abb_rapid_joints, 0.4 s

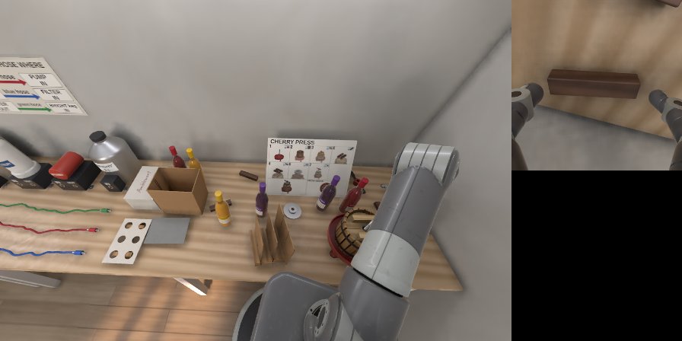R joints 12 60 -28 74 14 49 -91, 683 -362 43, 11 -17 -98, 82 57 0, 121, tips 0 -73 176, 30 124 157, 0 72 178, -30 124 157. Torso joints 756. Base. Camera 13 182 841, 61 21 -76, 32 -95 0
MoveAbsJ [11.9,60.3,-27.6,73.6,14.3,48.6,-91.1], vmax, fine, tool0;
g_MoveTo 121.4;
Set_thumb [0.0,-73.1,175.9];
Set_index [30.3,124.2,157.4];
Set_middle [0.0,71.5,178.2];
Set_ring [-30.3,124.4,157.0];
Set_torso [755.7];
Set_base [0.0,0.0,0.0];

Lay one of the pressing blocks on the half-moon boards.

MoveAbsJ [12.4,61.9,-26.8,73.3,15.0,46.9,-90.7], vmax, fine, tool0;
g_MoveTo 110.5;
Set_thumb [0.0,-69.8,176.0];
Set_index [30.3,123.6,157.9];
Set_middle [0.0,63.9,178.2];
Set_ring [-30.3,124.0,157.4];
Set_base [-0.1,0.0,0.0];
